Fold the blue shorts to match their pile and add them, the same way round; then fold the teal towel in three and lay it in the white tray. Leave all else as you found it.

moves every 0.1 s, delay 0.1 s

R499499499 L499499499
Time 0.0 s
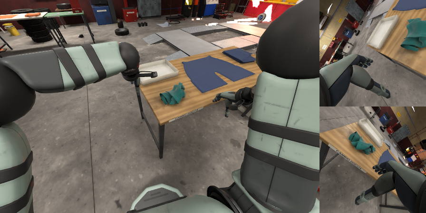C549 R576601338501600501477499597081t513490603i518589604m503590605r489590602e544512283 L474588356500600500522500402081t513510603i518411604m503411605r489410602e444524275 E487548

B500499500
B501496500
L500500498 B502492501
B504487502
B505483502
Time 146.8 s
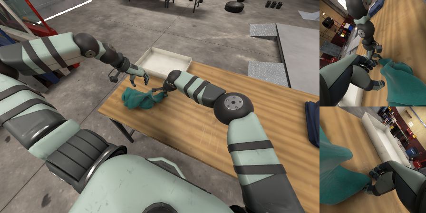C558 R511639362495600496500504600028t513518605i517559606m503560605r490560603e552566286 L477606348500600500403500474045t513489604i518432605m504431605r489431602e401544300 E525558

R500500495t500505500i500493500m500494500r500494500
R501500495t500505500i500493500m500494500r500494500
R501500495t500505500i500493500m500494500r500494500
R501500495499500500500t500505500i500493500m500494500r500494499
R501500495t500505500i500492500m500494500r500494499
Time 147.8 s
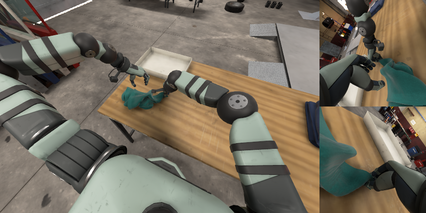C558 R511639358495600493500507600002t512530606i518544606m503544607r490542603e553565286 L477606348500600500403500474045t513489604i518432605m504431605r489431602e401544300 E525558

Rt501513496i499492497m500495497r500495500
Rt503523491i498486494m501493495
Rt504530487i497482492m501491495
hold
Ri497483492
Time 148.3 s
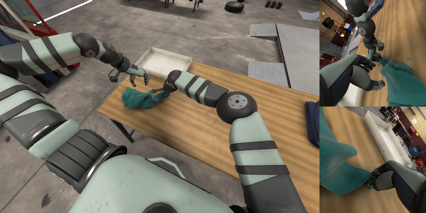C558 R510639358495600493500507600000t512530605i519542606m501542606r490538602e553565286 L477606348500600500403500474045t513489604i518432605m504431605r489431602e401544300 E525558

R501501498t504530487i497483492
Rm503490495
Rt504530486
hold
Rm502489494
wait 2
R502498498501501500500
R503494498502501500500
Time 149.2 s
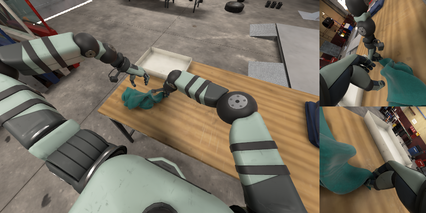C558 R511638358495600493500507600000t512531605i518542606m502543607r490538602e553564286 L477606348500600500403500474045t513489604i518432605m504431605r489431602e401544300 E525558

R504488497503503499500
R505483496504504499500
R506481495504504499500
R508482495503505499500e507493498
R510484495502505499500
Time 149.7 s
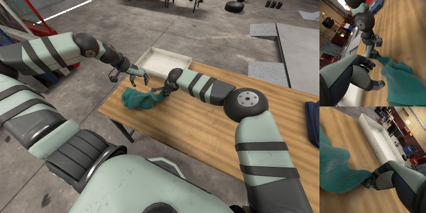C558 R513631357497600499506501600000t512531605i518542606m502543607r490538602e557559285 L477606348500600500403500474045t513489604i518432605m504431605r489431602e401544300 E525558

R512486495500505499500
R513486495500505499500
R514487493500505499500
R517488492500505499500
R519489492500505499500
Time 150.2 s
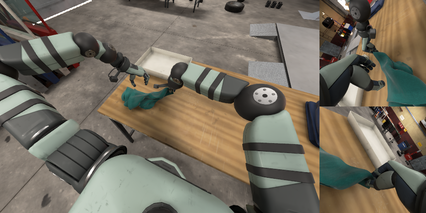C558 R520624354498600501516500599000t512531605i518542606m502543607r490538602e562554284 L477606348500600500403500474045t513489604i518432605m504431605r489431602e401544299 E525558

R520490492499505499500
R520491491499504499500
R520494491500504499500
R518496492500503499500
R514497493500502499500
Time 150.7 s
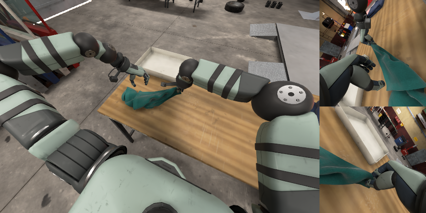C558 R531620350500600500525500597000t512531605i518542606m502543607r490538602e569550281 L477606348500600500403500474045t513489604i518432605m504431605r489431602e401544300 E525558

R510498495500502500500
R506499497
hold
hold
hold
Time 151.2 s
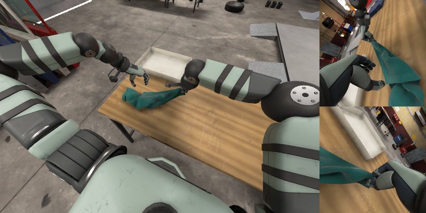C558 R534619349500600500526500597000t512531605i518542606m502543607r490538602e571549280 L477606348500600500403500474045t513489604i518432605m504431605r489431602e401544299 E525558

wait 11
R502499498 L501500499500499500500
R505499498 L503500499e502502504
R510499498 L506501500500498500500e503503506
R513500498500501500500 L508502501500497500500e504502507
R516501497 L509503502500497500500
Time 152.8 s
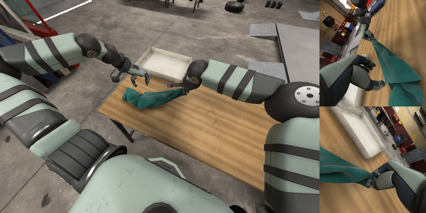C558 R538620349500600500527500596000t512531605i518542606m502543607r490538602e574549279 L479607349500600500404500471045t513489604i518432605m504431605r489431602e402545301 E525558

R518500497500501500500e513504497 L510503502500496500500
R520500497500502500500 L512503502501495500500
R520500497500502500500 L512503502501496500500
R520500497 L511503502500496500500
R519499497500501500500 L511503502500495500500
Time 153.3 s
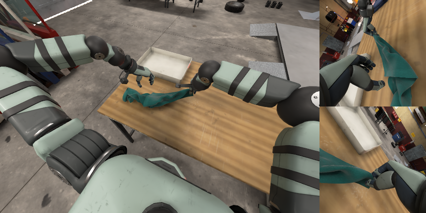C558 R547620348500600500529500596000t512531605i518542606m502543607r490538602e581550277 L485609350500600500407500464045t513489604i518432605m504431605r489431602e406542305 E525558

R519499497500502500500 L512503503500495500500
R519500497501502500500 L511504502500496500500
R520500497 L511504502500496500500
R520500497500502500500 L511503502500496500500
R519500497 L512503502501496500500
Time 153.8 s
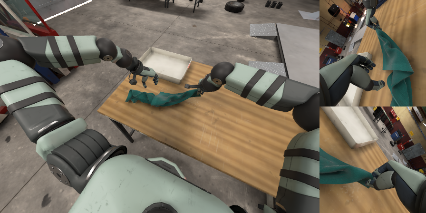C558 R559621347500600500533500595000t512531605i518542606m502543607r490538602e588550273 L491612353500600500410500455045t513489604i518432605m504431605r489431602e412540309 E525558

R519500497500501500500 L511503502501496499500
R517500497500501500500 L510503501500496500500
R514499497 L509502501500497500500e512494505
R510499498500501500500 L506501501500498500500e511495504
R506500498 L503500500
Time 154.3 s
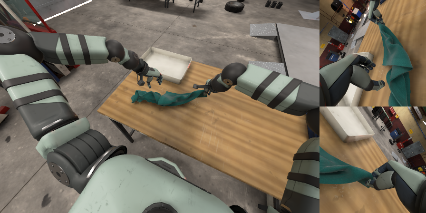C558 R566621346500600500534500594000t512531605i518542606m502543607r490538602e592550270 L495613354500600500413500451045t513489604i518432605m504431605r489431602e417537311 E525558

R503500498 L501500499
hold
hold
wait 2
L503499500500498500500t500498500i500502500m500502500r500502500
L505499501500496500500t500495500i500505500m500505500r500505500
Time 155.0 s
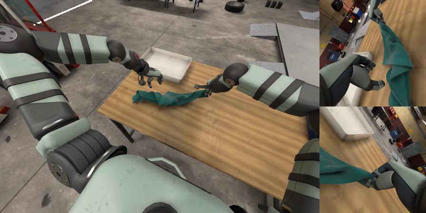C558 R567621346500600500534500594000t512531605i518542606m502543607r490538602e593550270 L496613354500600500414500449044t513489604i518432605m504432605r489431602e418537311 E525558

L508500502500495500500i500505500
L511500503500493501500t500495500i500505500m500505500r500505500
L514500504500491501500t500492499i500504500m500502500
L516501505500490501500t499500500i500501500
L517503506500489500500t500498500i500502500m500501500
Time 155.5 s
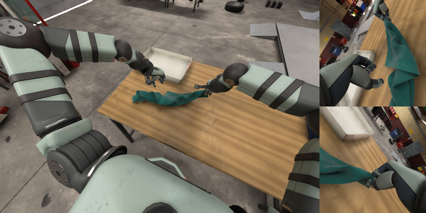C558 R567621346500600500534500594000t512531605i518542606m502543607r490538602e593550270 L501614356499600499421499439030t513481604i518439605m504437605r489438602e427534314 E525558

L517504506500488500500t500502500i500499500
L515505505500489501500t500501500
L515506504500489501500i500499500
L514508504500489500500
L513509503500490500500
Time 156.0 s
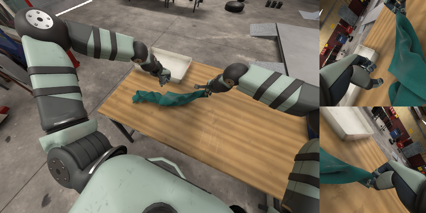C558 R566621346500600500534500594000t512531605i518542606m502543607r490538602e593550270 L510617360498600498436497424032t513483604i518438605m504438605r489438602e440532318 E525558

L511509503500490500500
L510510502500491500500
L510511501500491500500
L510512501500491500500
L509513501500491500500
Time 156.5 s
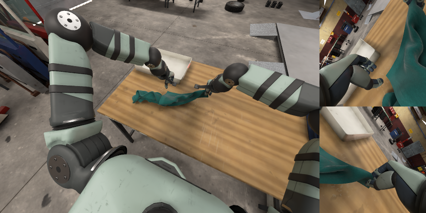C558 R566621346500600500534500594000t512531605i518542606m502543607r490538602e593550270 L516623362499600497451497413032t513483604i518438605m504438605r489438602e452534321 E525558

L507515500500492500500
R500499499 L505521499500493500500
L504525499501494500500
L502523499
L500518499
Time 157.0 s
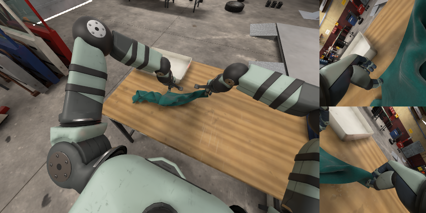C558 R566621346500600500534500594000t512531605i518542606m502543607r490538602e592550270 L519636362499600497463497407032t513483604i518438605m504438605r489438602e461540324 E525558

L499512499500500500500
L500508499
L500503499
hold
hold
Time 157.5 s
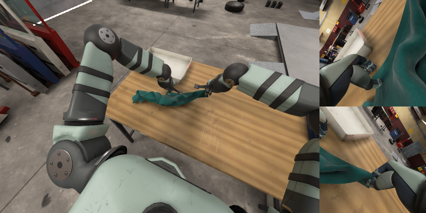C558 R566621346500600500534500594000t512531605i518542606m502543607r490538602e592550270 L519639362499600497463497407032t512483604i518438605m504438605r489438602e462543326 E525558

L499501498i500501500r500501500
L499500497t500496500i500504500m500504500r500505500
L498500496i500505500m500505500r500505500
L498501495499500500500t500496500i500505500m500505500r500506500
L498500496t500497500i500505500m500505500r500506500
R500499499 L498500496t500497501i500505500m500505500r500506500
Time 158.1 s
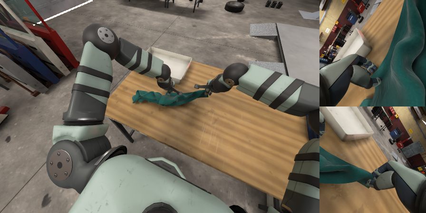C558 R566621346500600500534500594000t512531605i518542606m502543607r490538602e592550270 L519639361499600496463496407020t512477604i518444605m504444605r489445602e461542326 E525558

L498500496500500501500i500506500m500505500r500506500
L499500496t500497501i500506500m500505500r500506500
L499501496499500501500t500495500i500506500m500505500r500506500
L498501496t500494500i500507500m500505500r500506500
L498501496499500500500t500493499i500508499m500506499r500506500
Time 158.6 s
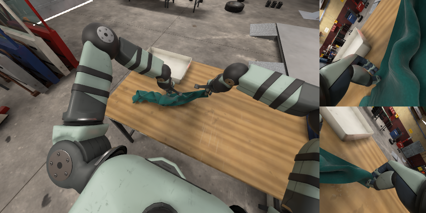C558 R566621346500600500534500594000t512531605i518542606m502543607r490538602e592550270 L518639359498600495463495407011t513474605i518450607m504450606r489454603e461542325 E525558

L499501497498500500500t500493499i500509498m500507499r500506500
Lt500498499i500509498m500508499r500506499
Lm500503498
Lt499496499m500504498
L499501498t500487496i499504498m500504498
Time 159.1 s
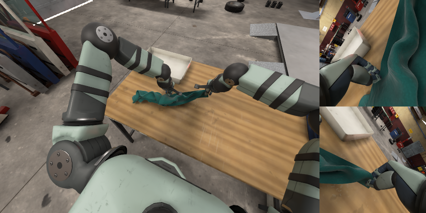C558 R566621346500600500534500594000t512531605i518542606m502543607r490538602e592550270 L518639359498600493463493407002t514472605i518460605m503455605r489462602e461542325 E525558

Lt501478492i498509496m500507497
Lt502473488i498512494m501508496
Lt502477489
Lt504480490m500504498
hold
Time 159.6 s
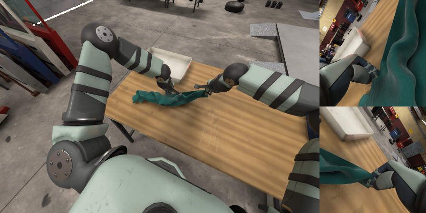C558 R566621346500600500534500594000t512531605i518542606m502543607r490538602e592550270 L518639359498600493463493407000t512462602i518459605m504460603r489462602e461542325 E525558

hold
hold
L500497499m501504498e498502501
L500493500501501500500e497500500
L499488502502500500500e497496498
L499483503502500499500
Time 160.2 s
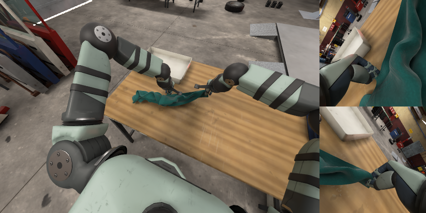C558 R566620346500600500534500594000t512531605i518542606m502543607r490538602e592550270 L517637359498600495463494407000t512461602i518459605m504460604r489462602e459541325 E525558

L499481503502500499500
L499481503
L499482503502500500500
L499482503502500499500r501496500
L499482503502500499500t503490496i498509496m500502499
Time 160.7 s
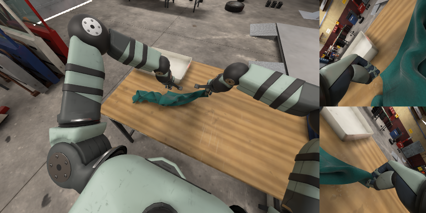C558 R566620346500600500534500594000t512531605i518542606m502543607r490538602e592550270 L517628362499600498463497407000t512461602i518459605m504460604r489462602e456535322 E525558

L499483503t501498500i499504499m499499501
L499486502501500500500t500503501i500501500m499498502
L499490501i500501500
L500494500501500499500
Lm500501499
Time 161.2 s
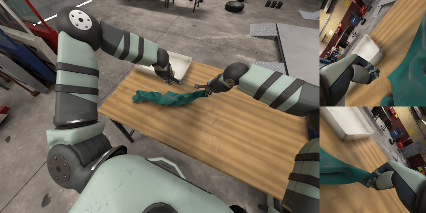C558 R566620346500600500534500594000t512531605i518542606m502543607r490538602e592550270 L517621364500600500463500407000t511465603i518458605m503458605r490458602e454532320 E525558

Lm500501499
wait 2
L500501498t501504500i501496501m500495501r499494501
L501503497t501514501i502485502m500485501r499487501
L502505497501500500500t501520501i500479501m501483501r500479501
L502507496m501483500r500484500
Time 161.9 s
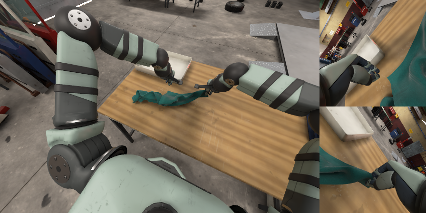C558 R566620346500600500534500594000t512531605i518542606m502543607r490538602e592550270 L517622363500600501463501407018t512477604i520446607m503446606r489446603e455533321 E525558

L502509495501500500500i498489498r500490499
L502511496r500496499
L502512496501500500500i499498499
L502511497
L501511497
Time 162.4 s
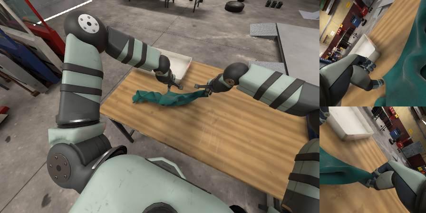C558 R566620346500600500534500594000t512531605i518542606m502543607r490538602e592550270 L518628361500600502463502407038t512486604i518435605m504436606r489435602e458536322 E525558

L500512498
L500512499
L500511499501500499500
L500511498
L500511498500500500500
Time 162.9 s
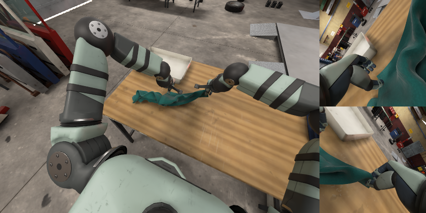C558 R566620346500600500534500594000t512531605i518542606m502543607r490538602e592550270 L518634361501600503463503407038t512486604i517435605m504436606r489435602e460539324 E525558

L500511499
L500509499
L500507499
L500504499e500506503
Le499506503
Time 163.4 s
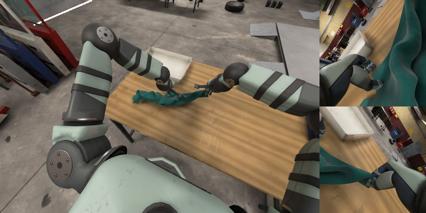C558 R566620346500600500534500594000t512531605i518542606m502543607r490538602e592550270 L519639361501600502463503407038t512486604i517435605m504436606r489435602e461542326 E525558

L499503499t501500501
hold
hold
L498503497t501498500i500502500m500502500r500502500
L498503496499500501500t501495500i500505500m500505500r500505500
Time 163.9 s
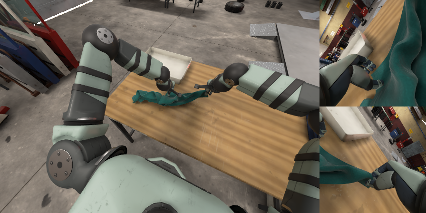C558 R566621346500600500534500594000t512531605i518542606m502543607r490538602e592550270 L519639361501600502463502407036t512485604i517436605m504437606r489436602e460543326 E525558

L498503496t501495500i500505500m500506500
L498502496t500496500i500505500m500506500r500505500
L498502496t500496500i500505500m500506500r500505500
L498502496t500496500i500505500m500506500r500505500
L498502496i500505500m500506500r500505500
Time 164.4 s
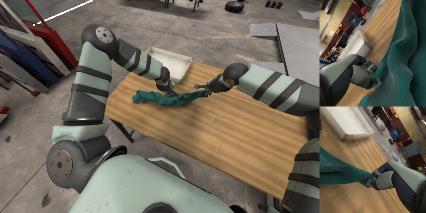C558 R566621346500600500534500594000t512531605i518542606m502543607r490538602e592550270 L518639359500600501462501407022t512479604i517444605m504445606r489444602e460542326 E525558

L498502496t500497500i500505500m500506499r500505500
L498502496t500497501i500505500m500506500r500505500
L498502496t500497501i500505500m500505500r500505500
L498502496t500497500i500505500m500505500r500505500
L498502496t500496500i500506500m500506500r500505500
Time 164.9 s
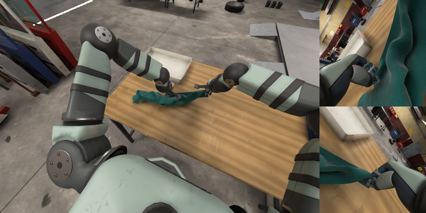C558 R566621346500600500534500594000t512531605i518542606m502543607r490538602e592550270 L517639358500600501462501407008t512473604i517451606m504454606r489451602e460542326 E525558

L498502496t501496500i500506500m500506500r500505500
L498502497i500506499m500506499r500505500
Lt501496500i500508498m500506499r500505500
Lt501499500r500505500
Lt501498499i500504498m500503498r500504500
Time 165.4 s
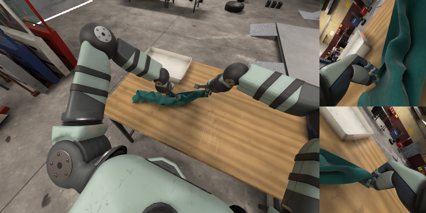C558 R566621346500600500534500594000t512531605i518542606m502543607r490538602e592550270 L517639357500600502463502407003t512472605i518456606m503457607r489459602e460542326 E525558

Lt501487496i499508497m500506496
Lt503478492i498513495m501509495
Lt504472488i498517493m501511494
hold
hold
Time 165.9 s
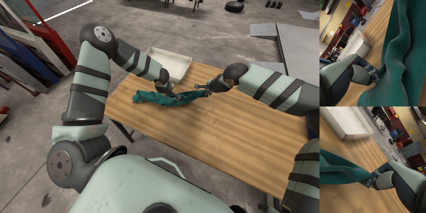C558 R566621346500600500534500594000t512531605i518542606m502543607r490538602e592550270 L517639357500600501463501407001t512471605i517458605m505458607r489461602e460542326 E525558

hold
R500498499 L499499499
R500497498 L499496499t504472488i499516493
R500495497501501500500 L499490500
R501492495 L499483500
R501489493501501499500e503498497 L500477499501501499500
R501487493502501499500 L500473500m500512494
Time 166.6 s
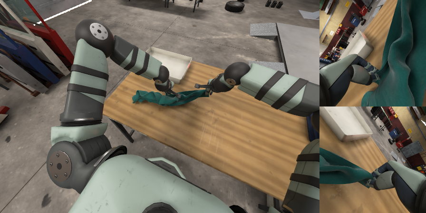C558 R567617344501600501535499594000t512531605i518542606m502543607r490538602e593548268 L517633357501600502462502408000t513470605i518458606m505457607r489461602e457538323 E525558

R502486493502502499500 L500471501501500499500
R502485494502502499500 L500471501502500499500
R502484493502501499500 L500470500502501499500t503472487i498517492
R503482493502501499500 L501469500502501500500
R503481493503501499500 L502470499503501500500
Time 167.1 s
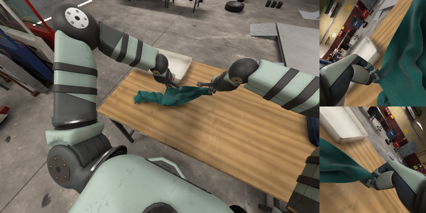C558 R568609342502600505537495593000t512531605i518542606m502543607r490538602e595544265 L517617358502600505461505408000t512470605i518458606m502460606r489461602e453529318 E525558

R503480493503501499500 L502470499503501499500
R503479493503501499500 L503470498503501498500e493491492
R503477493504502498500e499483490 L504470497504500498500e494491492
R504476493504502498500e498481488 L504471497504500498500
R504476492504501498500e498481487 L505471496504501498500
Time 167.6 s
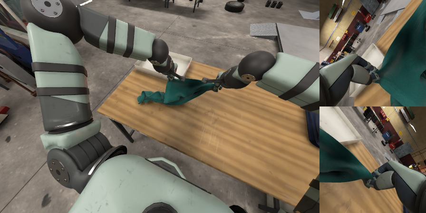C558 R570599339505599511539488591000t512531605i518542606m502543607r490538602e595536260 L519602358505599511460512409000t512470605i518457606m502460606r489461602e449522312 E525558

R505475492505501498500e498481486 L506471496505501498500
R504474493505501498500e499484487 L507471496505501498500
R505475493505501498500 L507472496505501498500
R505474493505501498500 L507472496505500498500
R505473493505501498500e498487486 L508471495505500498500
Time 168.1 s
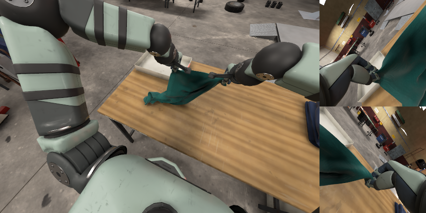C558 R573584336509597521541477589000t512531605i518542606m502543607r490538602e595527252 L523586357509598520459522411000t512470605i518457606m502460606r489461602e448517306 E525558

R506473493505501498500e496484484 L508471495506501497500
R506474494505501498500e498487484 L507472495505501497500
R506474495505500497500 L507472495505500498500
R507474495504500497500 L508472496505500498500
R508474495504500498500 L508471496505500498500
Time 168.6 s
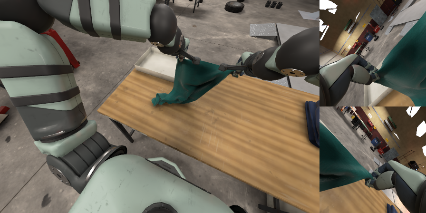C558 R576571333514595528540468586000t512531605i518542606m502543607r490538602e594520243 L527571355513595529460531414000t512470605i518457606m502460606r489461602e449511300 E525558

R508474494505500498500 L508472495504500498500
R508473494505500498500 L508472495505500498500
R508473494505500498500 L508472495505500498500
R509473495505500498500 L508471495505500497500
R509473495505500497500 L509472495505500498500e505497496
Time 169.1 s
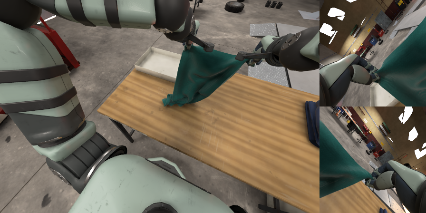C558 R581555331517591537539459582000t512531605i518542606m502543607r490538602e596517235 L532555354517591537461541417000t512469605i518457606m502460606r489461602e451507294 E525558

R509473495505500498500 L509472495505500498500e506500501
R509473494505500498500 L510473495505500497500e507499499
R510473494505500498500 L510473495505500497500e508497495
R510471494505500498500 L510472494505500498500e509499499
R510471494505500497500 L510472494505500498500e509500500
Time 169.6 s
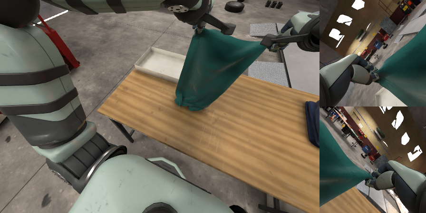C558 R587540329521587546537450578000t512531605i518542606m502543607r490538602e597516228 L538539351521586546463550422000t512469605i518457606m502460606r489461602e454507293 E525558

R510473494505500497500 L510474495505500498500
R511473495505500498500e505503495 L510474495505500498500
R511472494505500498500e506504497 L510473494505500497500
R511475494504500498500 L510476494505500497500
R508478496504500498500 L508480495504500498500e510500498
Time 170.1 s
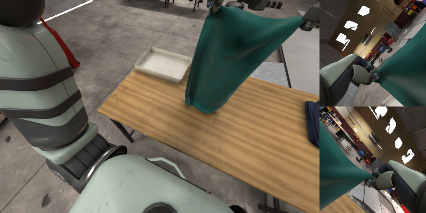C558 R594526326524581553534442574000t512531605i518542606m502543607r490538602e599517224 L544525349525581553466559427000t512469604i518457606m502460606r489461602e459505288 E525558

R506482497503500498500 L506483496503500499500e509502503
R504487498502500499500 L503488498502500499500e507502503
R502492498502500499500 L502493499
R500495498 L500496499
hold
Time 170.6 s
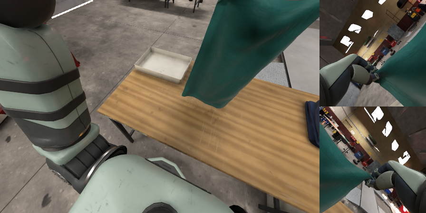C558 R596519325526579556533438571000t512531605i518542606m502543607r490538602e599517222 L547520348526579555466561428000t512469604i518457606m502460606r489461602e462505288 E525558

hold
hold
R498500500
hold
R498500500 L498499499
